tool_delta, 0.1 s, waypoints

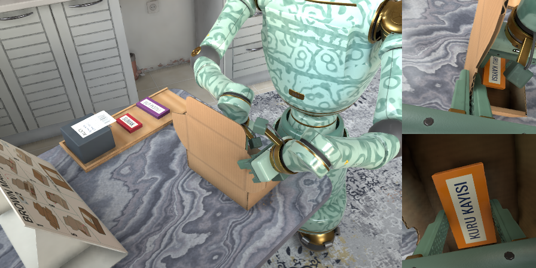R 59 707 707, 0 100 1, -72 0 -69, 57. L 73 588 582, -53 65 55, 72 1 69, 2. Base. Camera 752, -3 65 76, 100 5 0

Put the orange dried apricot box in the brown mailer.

R500500522500501500498 L500499500500499500498 B500500500
